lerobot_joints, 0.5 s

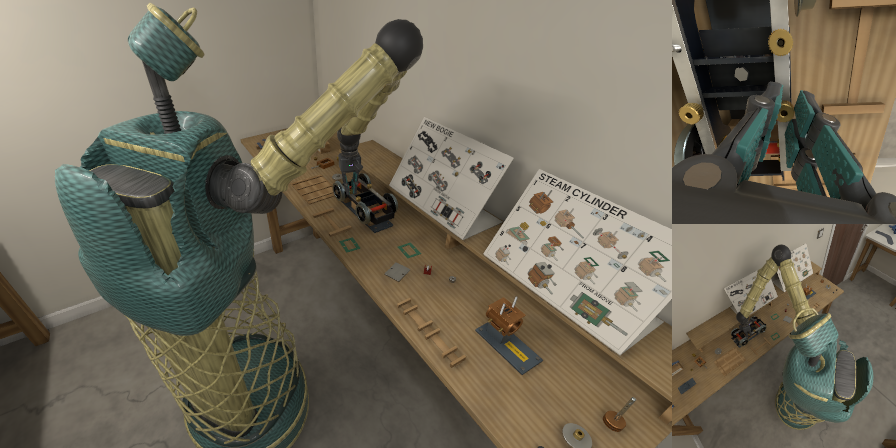R joints 145 37 14 129 -69 -42 17, 565 -292 116, 0 -1 -100, -58 81 -1, 15. Torso joints 724. Base. Camera -593 -818 883, 71 37 -60, 44 -90 -4
{"j1.pos": 145.5, "j2.pos": 37.0, "j3.pos": 13.8, "j4.pos": 128.7, "j5.pos": -69.1, "j6.pos": -42.1, "j7.pos": 17.4, "grip.pos": 14, "t1.pos": 724.1, "forward.pos": 0.0, "left.pos": 0.0, "turn_left.pos": 0.0}

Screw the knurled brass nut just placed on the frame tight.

{"j1.pos": 148.2, "j2.pos": 24.9, "j3.pos": 5.6, "j4.pos": 128.9, "j5.pos": -55.8, "j6.pos": -30.6, "j7.pos": 70.7, "grip.pos": 0, "t1.pos": 724.5, "forward.pos": 0.0, "left.pos": 0.0, "turn_left.pos": 0.0}
